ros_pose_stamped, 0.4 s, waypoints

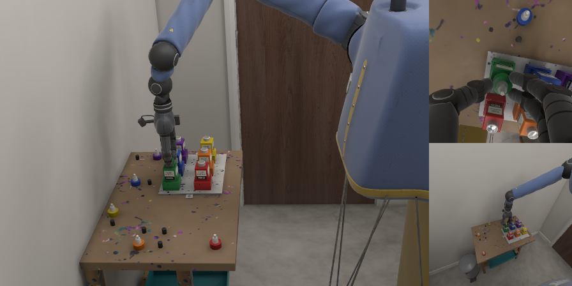R 725 -145 125, 0 0 -100, 12 -99 0, 25, tips 0 -24 176, 15 23 178, -15 24 178. Base. Camera 412 1325 946, 9 -88 -46, -100 -7 -6
pose: {position: {x: 0.7249, y: -0.1453, z: 0.1248}, orientation: {x: -0.998, y: -0.060, z: -0.001, w: 0.002}}
gripper: {position: 0.0245}
thumb: {thumb_x: 0.0000, thumb_y: -0.0235, thumb_z: 0.1762}
index: {index_x: 0.0152, index_y: 0.0233, index_z: 0.1781}
middle: {middle_x: -0.0152, middle_y: 0.0238, middle_z: 0.1780}
base: {forward: 0.0000, left: 0.0000, turn_left: 0.000}

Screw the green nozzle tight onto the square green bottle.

pose: {position: {x: 0.7258, y: -0.1463, z: 0.1187}, orientation: {x: -0.944, y: 0.331, z: -0.002, w: 0.002}}
gripper: {position: 0.0098}
thumb: {thumb_x: 0.0000, thumb_y: -0.0107, thumb_z: 0.1717}
index: {index_x: 0.0152, index_y: 0.0132, index_z: 0.1753}
middle: {middle_x: -0.0152, middle_y: 0.0135, middle_z: 0.1751}
base: {forward: 0.0000, left: 0.0001, turn_left: 0.000}
